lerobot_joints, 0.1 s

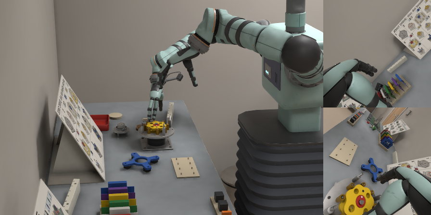R joints 51 76 -62 105 114 -49 -24, 448 -251 135, 0 0 -100, 42 91 0, 81, tips 13 -11 103, 17 86 105, 3 90 105. L joints 100 88 -70 126 110 -91 91, 437 239 404, 0 0 -100, -100 0 0, 81, tips 13 10 103, 18 -89 104, 3 -90 105. Torso joints 307. Base. Camera 646 1688 859, -11 -94 -34, -99 11 0
{"right_j1.pos": 50.7, "right_j2.pos": 75.8, "right_j3.pos": -62.3, "right_j4.pos": 105.1, "right_j5.pos": 114.3, "right_j6.pos": -48.5, "right_j7.pos": -23.6, "right_grip.pos": 100, "right_thumb_x.pos": 12.9, "right_thumb_y.pos": -10.7, "right_thumb_z.pos": 102.9, "right_index_x.pos": 17.2, "right_index_y.pos": 86.0, "right_index_z.pos": 105.2, "right_middle_x.pos": 3.3, "right_middle_y.pos": 90.0, "right_middle_z.pos": 105.5, "left_j1.pos": 99.6, "left_j2.pos": 88.4, "left_j3.pos": -70.2, "left_j4.pos": 126.2, "left_j5.pos": 110.1, "left_j6.pos": -91.3, "left_j7.pos": 91.1, "left_grip.pos": 100, "left_thumb_x.pos": 12.7, "left_thumb_y.pos": 10.3, "left_thumb_z.pos": 103.3, "left_index_x.pos": 17.8, "left_index_y.pos": -89.0, "left_index_z.pos": 104.3, "left_middle_x.pos": 3.4, "left_middle_y.pos": -89.5, "left_middle_z.pos": 105.2, "t1.pos": 306.6, "forward.pos": 0.0, "left.pos": 0.0, "turn_left.pos": 0.0}

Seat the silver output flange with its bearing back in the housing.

{"right_j1.pos": 51.6, "right_j2.pos": 76.3, "right_j3.pos": -62.3, "right_j4.pos": 104.4, "right_j5.pos": 113.4, "right_j6.pos": -48.0, "right_j7.pos": -20.3, "right_grip.pos": 80, "right_thumb_x.pos": 12.9, "right_thumb_y.pos": 5.3, "right_thumb_z.pos": 104.9, "right_index_x.pos": 18.2, "right_index_y.pos": 77.0, "right_index_z.pos": 105.2, "right_middle_x.pos": 3.3, "right_middle_y.pos": 80.0, "right_middle_z.pos": 105.5, "left_j1.pos": 99.6, "left_j2.pos": 88.3, "left_j3.pos": -70.2, "left_j4.pos": 126.1, "left_j5.pos": 110.1, "left_j6.pos": -91.3, "left_j7.pos": 91.1, "left_grip.pos": 100, "left_thumb_x.pos": 12.7, "left_thumb_y.pos": 10.3, "left_thumb_z.pos": 103.3, "left_index_x.pos": 17.8, "left_index_y.pos": -89.0, "left_index_z.pos": 104.3, "left_middle_x.pos": 3.4, "left_middle_y.pos": -89.5, "left_middle_z.pos": 105.2, "t1.pos": 306.6, "forward.pos": 0.0, "left.pos": 0.0, "turn_left.pos": 0.0}
